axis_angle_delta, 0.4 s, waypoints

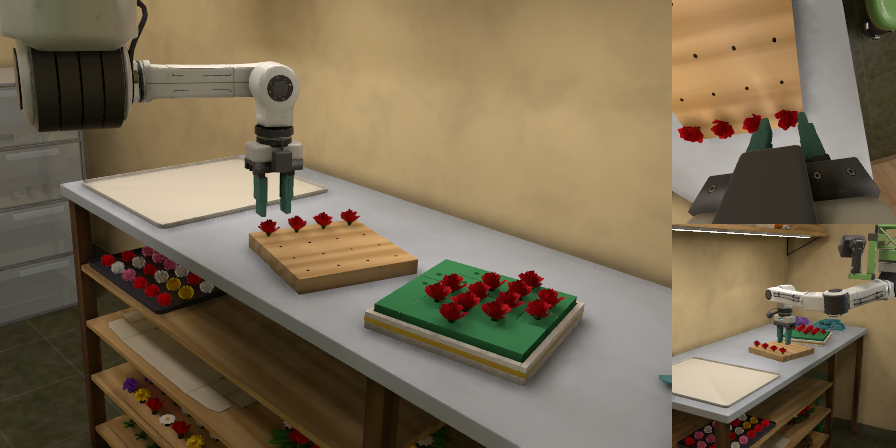R 764 187 88, 0 -1 -100, -97 26 0, 38. Base. Camera 9 -755 484, 66 68 -33, 73 -69 4

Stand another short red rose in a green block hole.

position: -0.2 1.1 -0.4; rotation: 0.35 0.02 -0.94 0.7
base: 0.0 0.0 0.0
